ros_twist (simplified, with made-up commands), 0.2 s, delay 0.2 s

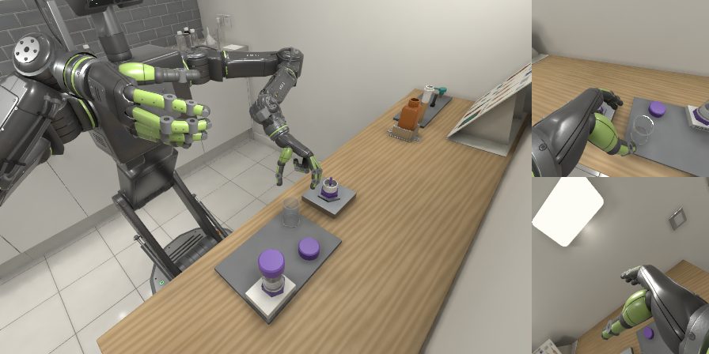R 498 -119 1315, 55 81 -22, 81 -58 -11, 96, tips 15 -12 123, 21 106 124, 4 106 125, -13 107 122, -28 104 102. L 504 126 975, 26 -50 -82, -88 -47 1, 75, tips 15 -1 124, 24 -92 126, 6 -92 125, -10 -40 66, -21 -39 59. Base. Camera 801 -327 1452, -51 57 -64, 78 63 -7

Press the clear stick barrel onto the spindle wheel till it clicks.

right_twist: {linear: {x: 0.001, y: -0.003, z: -0.001}, angular: {x: 0.00, y: 0.00, z: 0.00}}
right_gripper: {position: 0.096}
right_thumb: {thumb_x: 0.000, thumb_y: 0.000, thumb_z: 0.000}
right_index: {index_x: 0.000, index_y: 0.000, index_z: 0.000}
right_middle: {middle_x: 0.000, middle_y: 0.000, middle_z: 0.000}
right_ring: {ring_x: 0.000, ring_y: 0.000, ring_z: 0.000}
right_little: {little_x: 0.000, little_y: 0.000, little_z: 0.000}
left_twist: {linear: {x: -0.004, y: -0.017, z: -0.003}, angular: {x: -0.05, y: -0.06, z: 0.15}}
left_gripper: {position: 0.076}
left_thumb: {thumb_x: 0.000, thumb_y: 0.000, thumb_z: 0.000}
left_index: {index_x: 0.000, index_y: 0.000, index_z: 0.000}
left_middle: {middle_x: 0.000, middle_y: 0.000, middle_z: 0.000}
left_ring: {ring_x: 0.000, ring_y: 0.000, ring_z: 0.000}
left_little: {little_x: 0.000, little_y: 0.000, little_z: 0.000}
cmd_vel: {linear: {x: 0.000, y: 0.000}, angular: {z: 0.00}}
